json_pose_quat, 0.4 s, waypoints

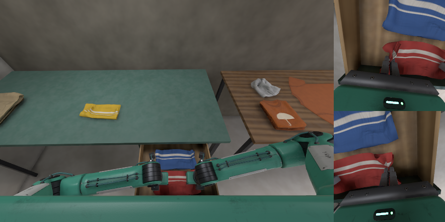R 291 -139 755, 8 5 -100, 1 -100 -5, 4. L 287 44 756, 8 -6 -100, -1 -100 6, 5. Base. Head 0 50. Camera 129 0 1505, 64 0 -77, 0 -100 0
{"right": {"position": [0.291, -0.139, 0.755], "rotation": [0.025, -0.999, -0.002, -0.042], "gripper": 0.004}, "left": {"position": [0.287, 0.044, 0.756], "rotation": [0.030, 0.999, -0.001, 0.038], "gripper": 0.005}, "base": [0.000, 0.000, 0.000], "head": [-0.001, 0.873]}

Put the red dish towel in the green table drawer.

{"right": {"position": [0.298, -0.139, 0.718], "rotation": [0.025, -0.999, -0.002, -0.043], "gripper": 0.001}, "left": {"position": [0.294, 0.044, 0.718], "rotation": [0.031, 0.999, -0.001, 0.038], "gripper": 0.004}, "head": [-0.001, 0.875]}
